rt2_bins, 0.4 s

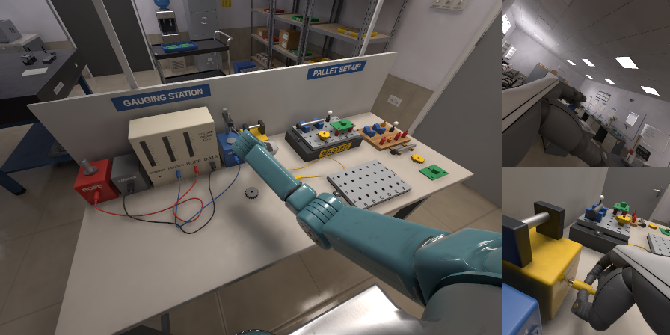R 644 -286 39, 47 0 -88, 1 -100 0, 1, tips 19 34 106, 19 57 107, 7 45 63. L 142 417 633, 99 12 -4, 10 -92 -37, 96, tips 15 12 123, 21 -106 124, 4 -106 125. Base. Head -22 45. Camera 134 -31 544, 66 -27 -71, -38 -93 0

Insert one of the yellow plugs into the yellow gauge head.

0 136 130 128 130 128 124 254 128 131 127 128 125 127 128 128 128 128 128 128 128 128 128 0 128 128 128 128 128 128 128 128 128 128 128 128 128 128
